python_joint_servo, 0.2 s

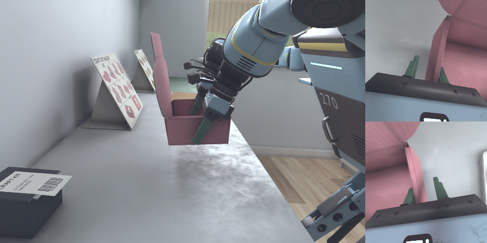R joints 114 47 -85 121 68 -87 75, 508 -187 113, 35 0 -94, -2 -100 -1, 37. L joints 145 22 -121 115 -104 60 -85, 511 79 107, 40 -3 -91, -4 -100 2, 36. Torso joints 365. Base. Camera 573 792 343, -3 -96 -27, -100 1 6
right.servo_j([1.995, 0.815, -1.477, 2.105, 1.184, -1.521, 1.309])
right.gripper.move(0.037)
left.servo_j([2.532, 0.388, -2.119, 2.014, -1.808, 1.049, -1.489])
left.gripper.move(0.036)
torso.move(0.365)
base.move(0.000, 0.000, 0.000)

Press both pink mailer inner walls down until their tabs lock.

right.servo_j([1.991, 0.826, -1.476, 2.106, 1.184, -1.514, 1.300])
right.gripper.move(0.035)
left.servo_j([2.530, 0.403, -2.122, 2.020, -1.815, 1.040, -1.495])
left.gripper.move(0.035)
